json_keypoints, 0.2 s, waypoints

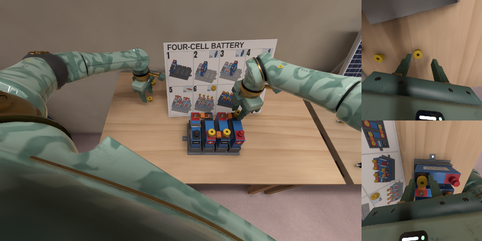R 509 26 145, 1 0 -100, -69 -72 -1, 34. L 453 439 52, 0 1 -100, -99 -17 0, 52. Base. Camera 98 36 647, 45 27 -85, 51 -86 0
{"right": {"points": [507.2, 26.2, 265.2, 527.2, 45.6, 145.4, 489.9, 6.4, 145.0]}, "left": {"points": [453.8, 438.5, 171.9, 417.9, 433.4, 52.0, 488.5, 445.2, 51.8]}, "base": [0.0, 0.0, 0.000]}

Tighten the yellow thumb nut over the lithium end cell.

{"right": {"points": [507.0, 26.0, 265.5, 518.2, 51.7, 145.8, 498.1, 1.4, 145.3]}, "left": {"points": [453.7, 438.5, 171.9, 417.8, 433.4, 52.1, 488.4, 445.2, 51.8]}, "base": [0.1, -0.1, 0.000]}
